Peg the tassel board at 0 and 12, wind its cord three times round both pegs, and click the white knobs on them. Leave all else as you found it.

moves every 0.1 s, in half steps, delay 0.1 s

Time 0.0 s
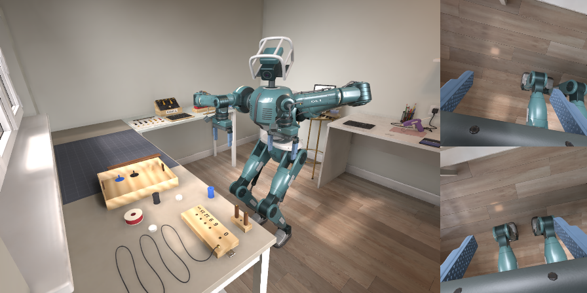C523 R499617523500600500439500579110e467571590 L563608462499600500438499579110e637548473

hold
B501501500
B503504500
B506507500
B509511500
B512515500
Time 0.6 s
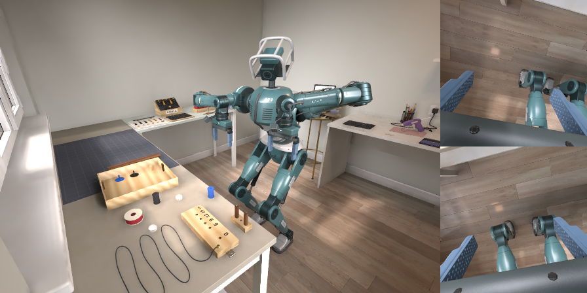C523 R499617520500600500439500579110e467571586 L562608459499600500438499579110e637548469

B515518500
B518521499
B521524499
B523527500
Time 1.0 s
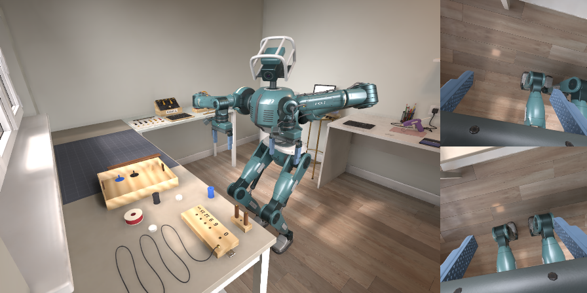C523 R499617509500600500439500579110e467571574 L562608448499600500438500579110e636548457

B524530500
B526532499
B528533499
B530535500
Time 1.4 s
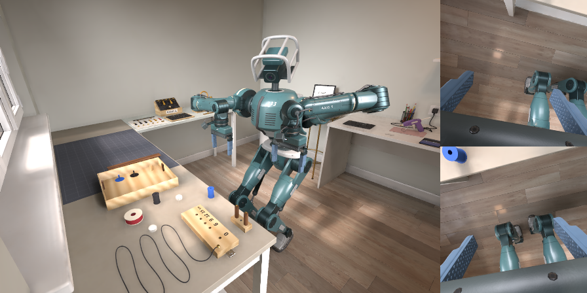C523 R498617494500600500439500579110e467571561 L561608433499600500439499579110e636548444

B530537500
B531538499
B531538499
B532538499
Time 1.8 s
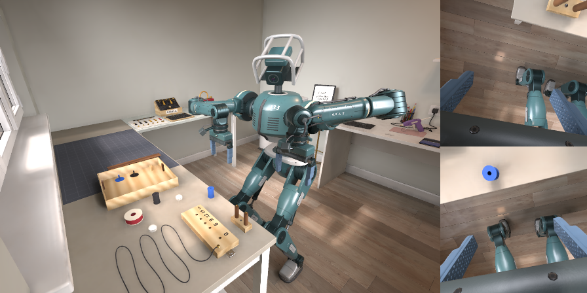C523 R498617473500600500439500579110e466571540 L561608412499600500439499579110e635548423

B532538500
B531537500
B530536499
B530535499
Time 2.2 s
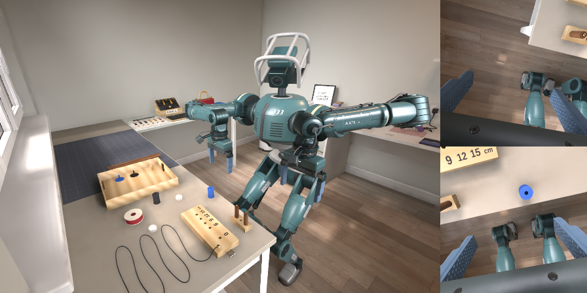C523 R497617452500600500439500580110e465571519 L559608390499600500439499579110e634548401

B528534500
B526532500
B525530499
B523527499
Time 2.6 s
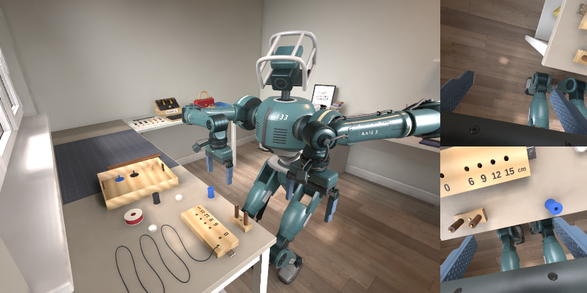C523 R496617430500600500440500580110e464571495 L559608369499600500439499579110e633548377

B521525500
B518522500
B515518500
B512515500
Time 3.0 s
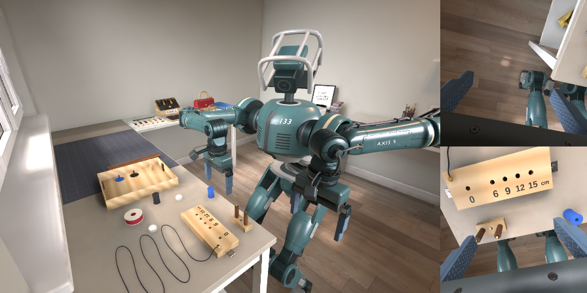C523 R495617416500600500440500580110e464571482 L558608355499600500439499579110e632548364

B510512500
B507508499
B504504500
hold
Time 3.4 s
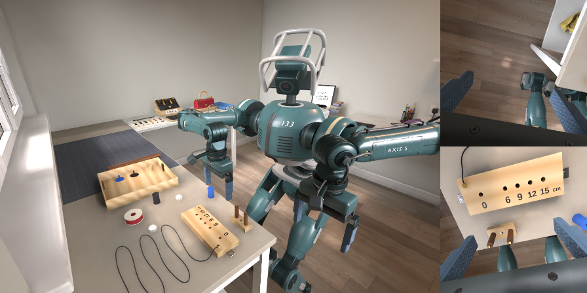C523 R495617411500600500440500580110e463571478 L557608349499600500439499579110e632548360

hold
hold
hold
R487502509500502500460
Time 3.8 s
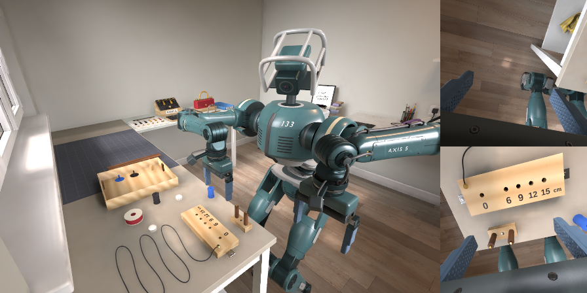C523 R495617410500600500440500580110e463571477 L557608349499600500439499579110e632548359

R471504519500506500460
R451506531500510500460
R435510541500514500460
R427512549500516500460
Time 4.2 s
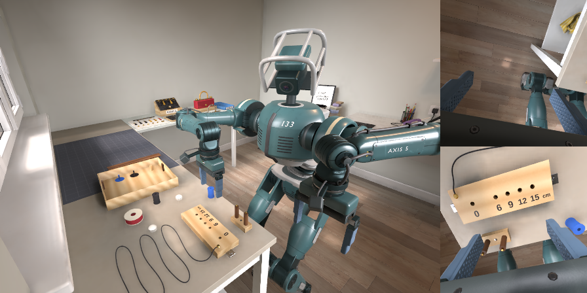C523 R485618417500600499446500584081e459573486 L557608349499600500439499579110e632548359

R421512554500518500460
R419510555500518500460
R419510553502518501460
R419512553502518501468
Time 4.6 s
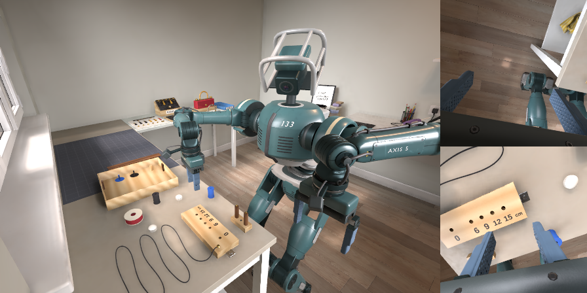C523 R470620427500600499456501590050e456574499 L557608349499600500439499579110e632548359

R417512553500518500500
R417510553500516500500
R419510553500516500500
R424510550500516500500
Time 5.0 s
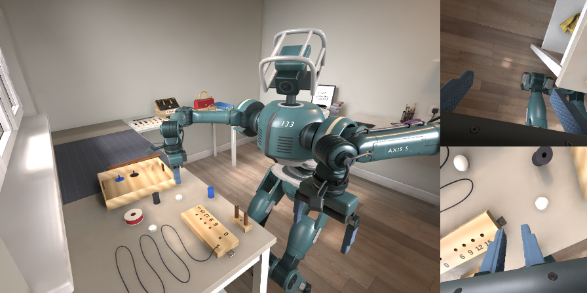C523 R449623441500600500470500595022e454577515 L557608349499600500439499579110e632548359

R432510545500516500500
R449508533502512501500
R467504521502508501500
R484502510
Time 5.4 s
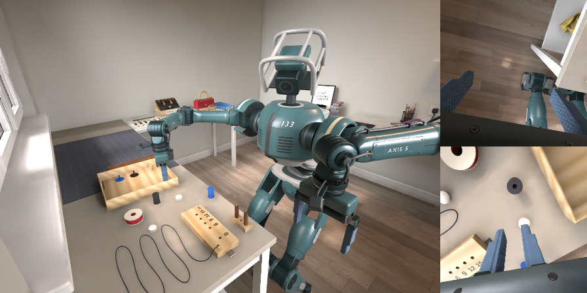C523 R438625449500600500479500598022e454578521 L557608349499600500439499579110e632548359

hold
R500500500
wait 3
L502500499501498502500
L505502497501494502500
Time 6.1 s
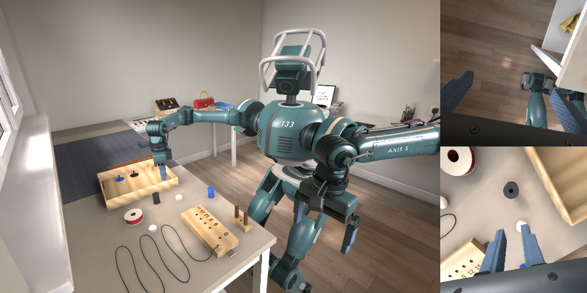C523 R437625449500600500479500598022e454578521 L557608349499600500439499579110e633548359

L507504496503492503500
L510504495505490506500e518512503
L511506493506488508500e521512506
L510508495506486508500e524524503
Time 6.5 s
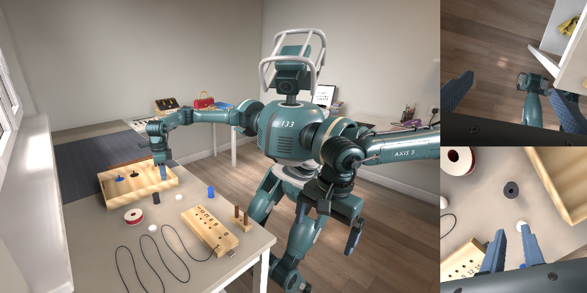C523 R437625449500600500479500598022e454578521 L559609348496600502435496576110e635550359

L509510497508484509500e527532502
L509512498511482512500e526534504
Re499492502 L506514500513482512500e526538504
L501518502515482513500e523546501
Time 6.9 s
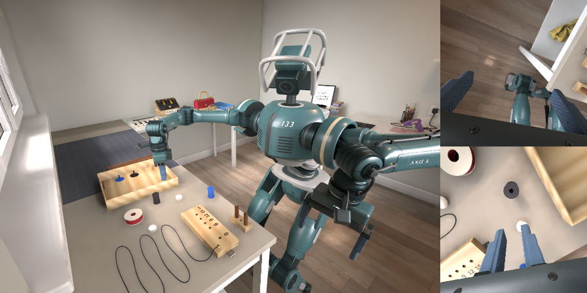C523 R437625449500600500479500598022e454578521 L561611347488599508427486566110e641556360

L496520507515484513500e520554497
L488522511516484515500e515554498
L480522517520486516500e509558497
L470522522523488515500e500562492
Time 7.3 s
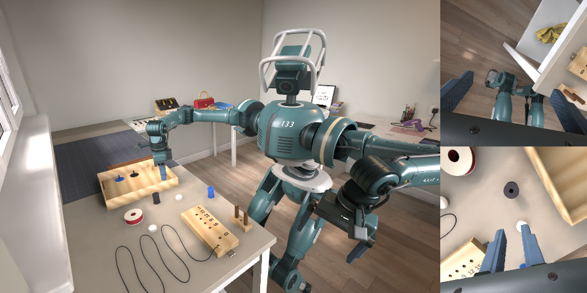C523 R437625449500600500479500598022e454577521 L560615349476595517421470554110e645568360

L462522528523492515500e487564488
L454520536521496513500e482568484
L443514544521498513500e470566483
L435508551521502513500e458556479
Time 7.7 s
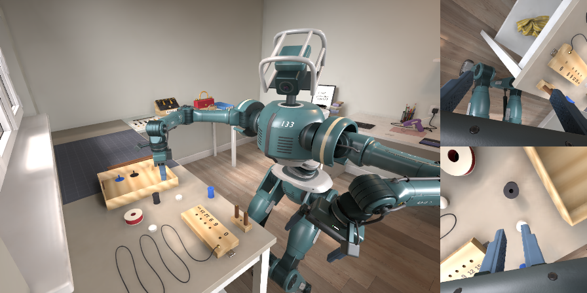C523 R437625449500600500479500598022e454577521 L552620355464588531422453542110e644582358

L432504559522506511500e450552479
L429496564520508510500e440544478
L426492572517512507500e430536477
L429488577513516504500e420524476
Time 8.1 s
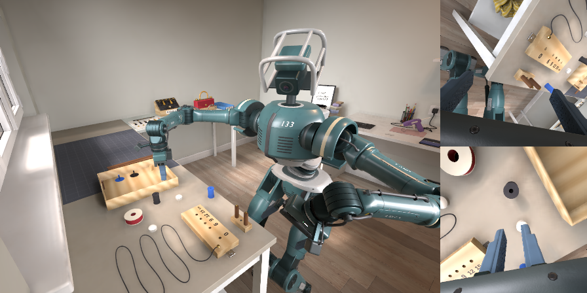C523 R437625449500600500479500598022e454577521 L535621370459578548429440536110e628596352

L434484582510518503500e413512478
L439482586506518500500e412500480
L445482586501520498500e411484482
L454482584497520495500e410472486
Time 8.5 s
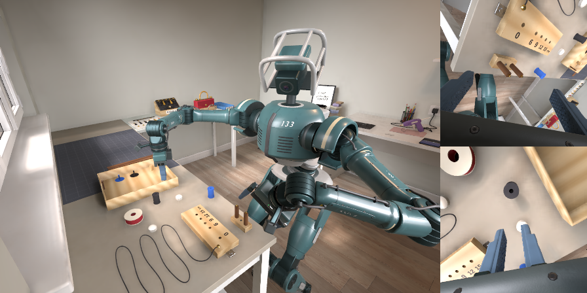C523 R437625449500600500479500598022e454577521 L520617389466574558435437542110e608596347

L463484583493520494500e413464491
L470490579488520492500e416456496
L479496571484518491500e418446503
L486500562480516490500e425440507
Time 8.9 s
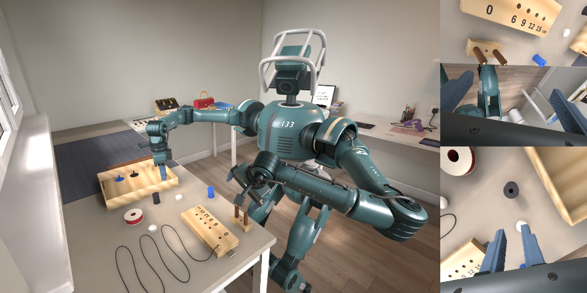C523 R437625449500600500479500598022e454577521 L513614407480580556439445557110e589586346

Re500504500 L491504552478514491500e431436513
L494506542476510491500e441434516
L497510530476508491500e448428522
L500512521473506492500e455432524
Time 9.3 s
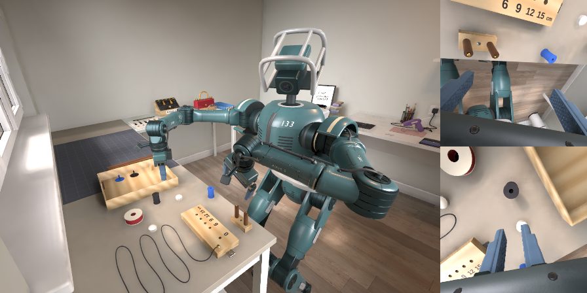C523 R437625449500600500479500598022e454577521 L511615418491590543441461571110e575571350

L501512511473504492500e460434528
L501512504473502494500e466436530
L501512498475500494500e472442529
L502510492476500495500e479448529
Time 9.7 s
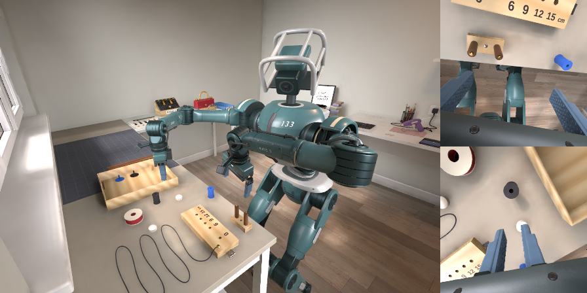C523 R437625449500600500479500598022e454577521 L511618420496597525442477578110e569560355

L501508490478500496500e483452528
L502506488482498497500e488458526
L502504488484498499500e491466522
L501502490485498500500e492472519
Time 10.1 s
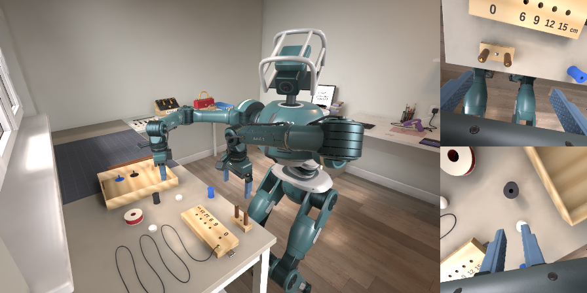C523 R437625449500600500479500598022e454577521 L511620418499600509441492580110e565550361

L500502492490498499500e494478515
L500502492492498498500e497486510
Le498494506
hold
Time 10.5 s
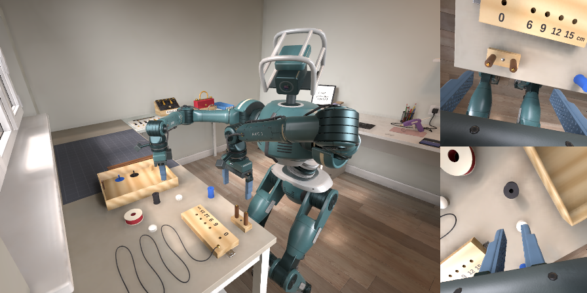C523 R437625449500600500479500598022e454578521 L511621416500600500439500580110e563545365

hold
hold
L500514500500502500460
L500530500499502502460
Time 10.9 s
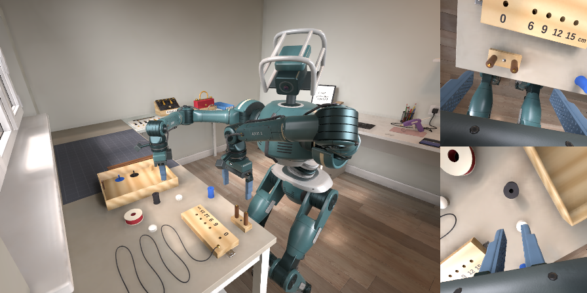C523 R437625449500600500479500598022e454577521 L511621416500600500440500580109e563545365

L501534502499500502460
L501530502500500500460
L500518500500500500460
L500508500500500500460
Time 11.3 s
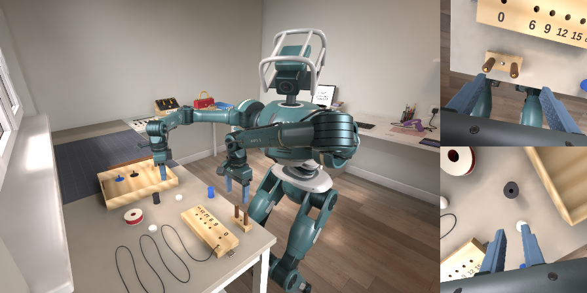C523 R437625449500600500479500598022e454577521 L512628416500600500440500580073e561547365

hold
hold
hold
hold
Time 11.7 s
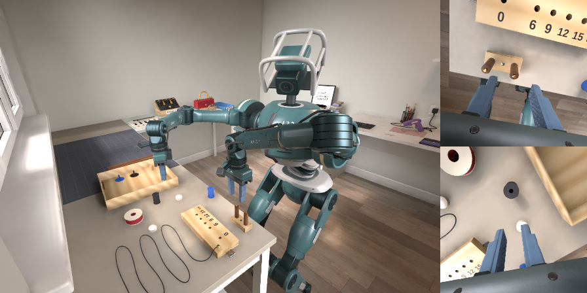C523 R437625449500600500479500598022e454577521 L512628416500600500440500580038e561548365

hold
L498510499
L498526499
L498542499
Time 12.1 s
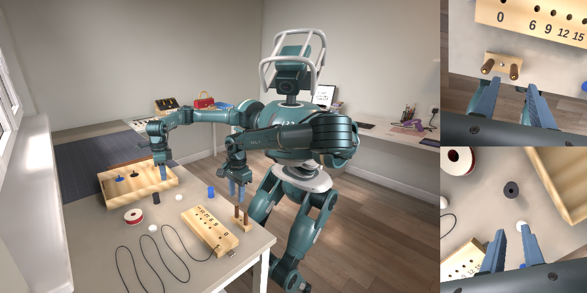C523 R437625449500600500479500598022e454577521 L511631416500600500440500580038e560549364

L500550500
L499550502e482520503
L499546502e484518504
L498538499e489516501
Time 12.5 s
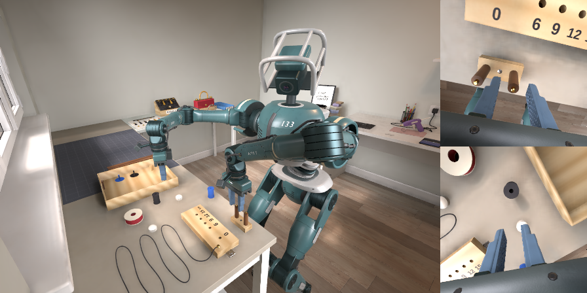C523 R437625449500600500479500598022e454577521 L511640416500600500440500580038e557553365

L500528500
L500514500
L500504500
hold
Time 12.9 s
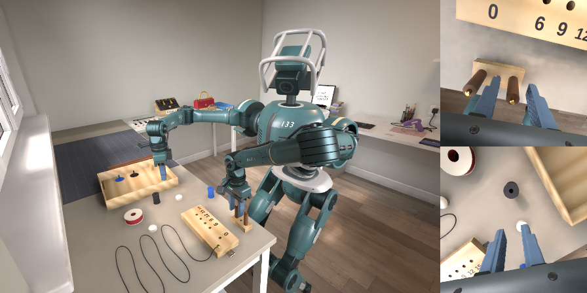C523 R437625449500600500479500598022e454578521 L511645416500600500440500580038e555556365

L500500500
L500500500502500501462
hold
L500500500500500500500
hold
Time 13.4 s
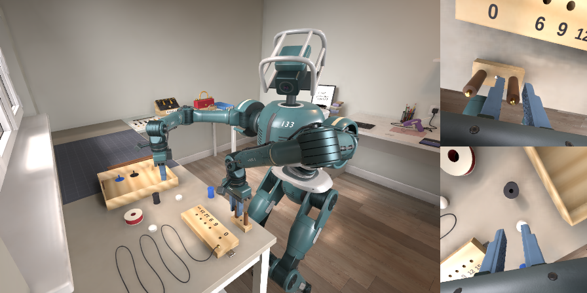C523 R437625449500600500479500598022e454578521 L511645416500600500440499580022e556556365

hold
hold
L500498500
L500484500
L498468499
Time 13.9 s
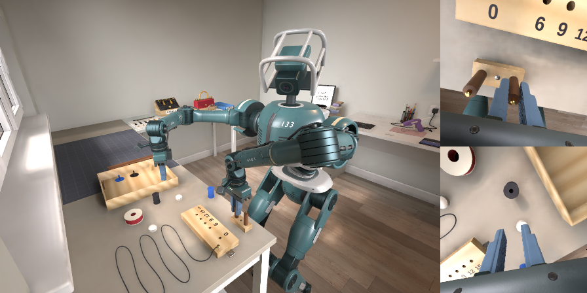C523 R437625449500600500479500598022e454578521 L511645416500600500440500580015e555556365

L492454498
L480446498
L453462496
L424484496e463504526
